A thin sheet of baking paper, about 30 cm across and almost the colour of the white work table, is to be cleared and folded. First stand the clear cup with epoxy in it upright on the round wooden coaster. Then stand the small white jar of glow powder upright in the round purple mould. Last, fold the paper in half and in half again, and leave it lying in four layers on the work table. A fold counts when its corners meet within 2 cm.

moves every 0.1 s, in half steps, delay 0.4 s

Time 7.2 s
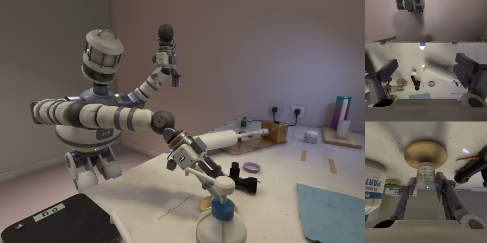C513 R523571345566568469542500591046e419530381 L480510449500600500560500580120e476483509

hold
hold
hold
hold
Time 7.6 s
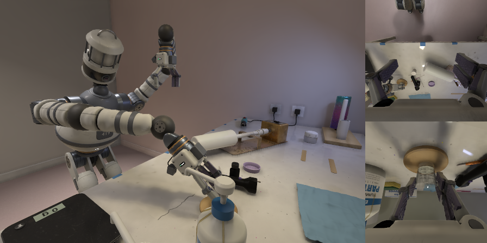C513 R523574345566568469542500591046e419531381 L480510449500600500560500580120e476483509

hold
hold
R494492502 L502506493499500496500
R487482506 L507516483496498493491
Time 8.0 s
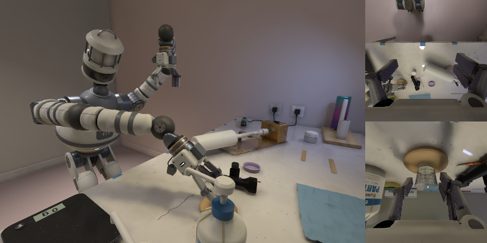C513 R523574345566568469542500591062e419532380 L480510449500600500560500580120e476483509

R476466509e465468460 L513532467492496488500
R463454517e456456453 L519546452488496483482
R453448523503500503500e451450456 L525562436484494476500e517518487
R445456527507502510497e457452467 L530572426481492472474e527530477
R444470529512506519500e473462485 L532576419479492471500e533540469
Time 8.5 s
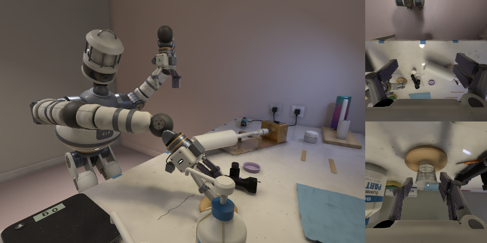C513 R521572346566568469542500591062e418529378 L481512447503600499559499580120e476483509

R443482532516508526496 L531576417478494469490e525536465
R443492532520508532500 L531576417478494467500e514526462
R441492532521508533500 L531576417478492467491e508522458
R439494533521508533500 L531578417478492467500
